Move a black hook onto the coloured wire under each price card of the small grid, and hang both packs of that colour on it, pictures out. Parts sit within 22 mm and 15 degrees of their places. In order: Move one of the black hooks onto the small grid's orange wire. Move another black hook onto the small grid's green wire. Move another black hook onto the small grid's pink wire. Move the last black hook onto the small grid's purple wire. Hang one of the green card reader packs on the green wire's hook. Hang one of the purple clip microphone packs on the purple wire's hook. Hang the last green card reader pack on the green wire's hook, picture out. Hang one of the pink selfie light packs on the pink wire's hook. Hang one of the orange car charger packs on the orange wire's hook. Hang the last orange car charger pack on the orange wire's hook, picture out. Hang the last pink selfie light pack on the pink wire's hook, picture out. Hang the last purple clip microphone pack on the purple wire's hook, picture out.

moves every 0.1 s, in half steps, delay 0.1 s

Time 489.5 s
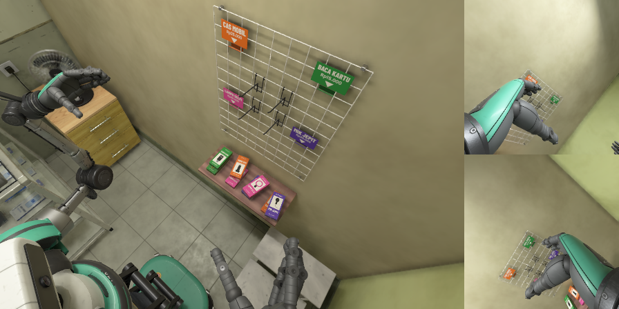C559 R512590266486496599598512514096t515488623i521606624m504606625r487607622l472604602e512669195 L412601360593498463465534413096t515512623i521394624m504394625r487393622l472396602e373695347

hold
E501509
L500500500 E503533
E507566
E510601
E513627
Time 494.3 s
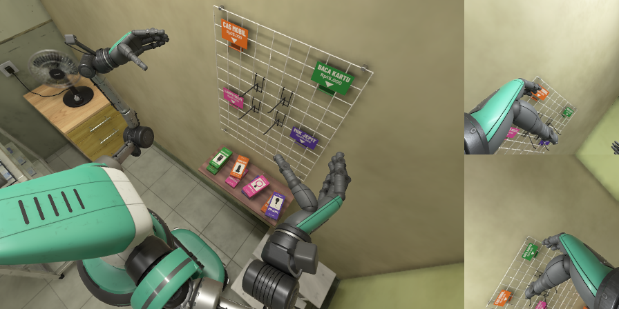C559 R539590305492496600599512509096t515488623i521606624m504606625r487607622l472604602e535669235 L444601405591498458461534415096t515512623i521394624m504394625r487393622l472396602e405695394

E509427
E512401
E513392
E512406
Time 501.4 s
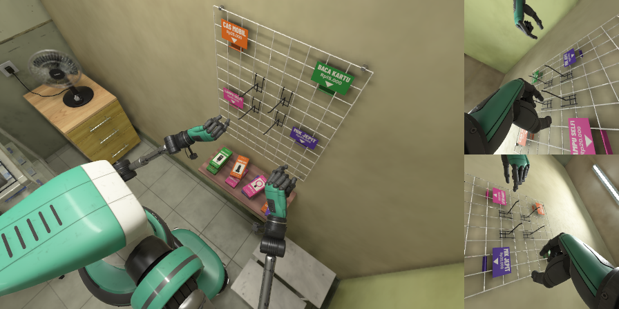C559 R548663333568496574440439552023t515521625i515573626m506544574r490540566l479539560e512711211 L495668395564475573437538568023t515479625i515427626m506457574r490460566l479461560e378734372

R506542517499506460500 L530538495537486501500
R508542515499506460500 L530538495535484500500
R508542515501508460500 L530540497535484500500
R508544515501506460500 L532538497535484500500
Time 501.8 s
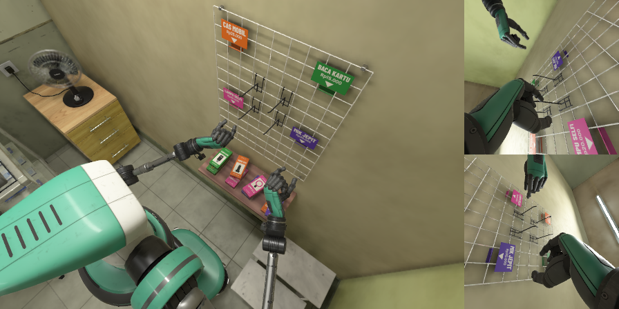C559 R549671336567477571427459555023t515521625i515573626m506544574r490540566l479539560e514701207 L500675394557457570429519568023t515479625i515427626m506457574r490460566l479461560e381737368

R508544515501506460500 L537532501537484499500
R509544517501508460500 L549510512533486500500
R509544517504508460500 L563484526524490501500
R511540521506508462500 L559468530514494499500
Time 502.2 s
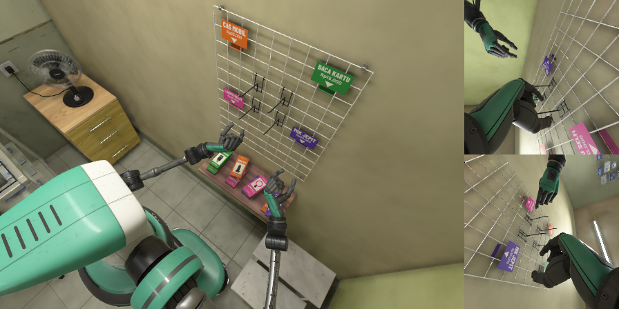C559 R550679339561458567422479558023t515521625i515573626m506544574r490540566l479539560e518700210 L509679395550441563423503563023t515479625i515427626m506457574r490460566l479461560e388740363

R514536526506506462500 L543468527
R519514542506506467500 L522478515
R522486559502504474500
R519468559501502484500 L500498500
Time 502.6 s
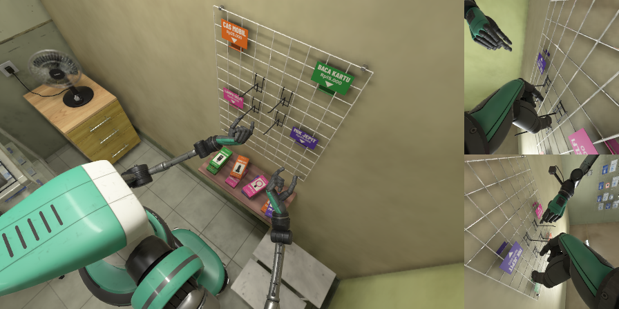C559 R553684346551441562421496561023t515521625i515573626m506544574r490540566l479539560e520707218 L517674400548438562421500562023t515479625i515427626m506457574r490460566l479461560e398735367

R514466546
R508478527
hold
hold
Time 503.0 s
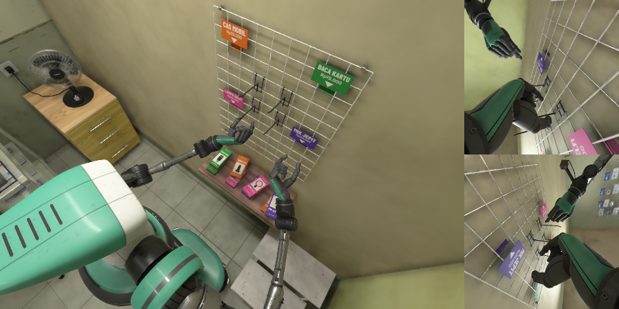C559 R556679354548438562421500562023t515521625i515573626m506544574r490540566l479539560e525709228 L517674400549438562422501562023t515479625i515427626m506457574r490460566l479461560e398735368

hold
hold
hold
L502492504501498501500t500496500i500504500
L505484510t500494500i500506500
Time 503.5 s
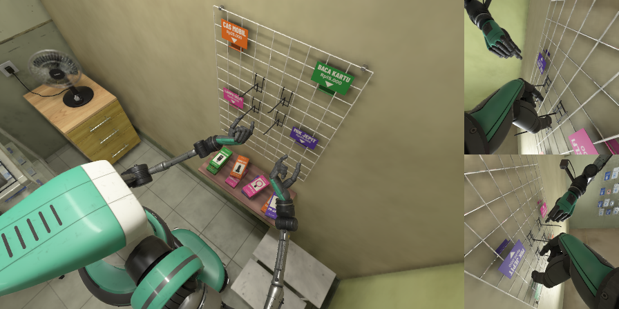C559 R556679354549439562421500562023t515521625i515573626m506544574r490540566l479539560e525709228 L517674400549438562422501562023t515479625i515427626m506457574r490460566l479461560e398735368

L508474515501498501500
L509470517501498501500t500495500i500506500
L511470518501498501500t500495500i500505500
L510472515501498501500t500497499i500504499
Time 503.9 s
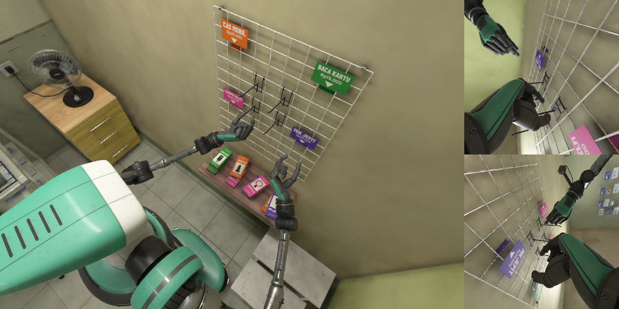C559 R556679354549439562421500562023t515521625i515573626m506544574r490540566l479539560e525709228 L518669402548438562421499561014t515473625i515433626m506457574r490460566l479461560e400732371

L509474514t500490497i501510497m500500498r500500498l500499498
L507480510t499499500i499501500m500499500r500501500l500499500
Li499498501r500500501l500500501
L501496501m500500501r500500501
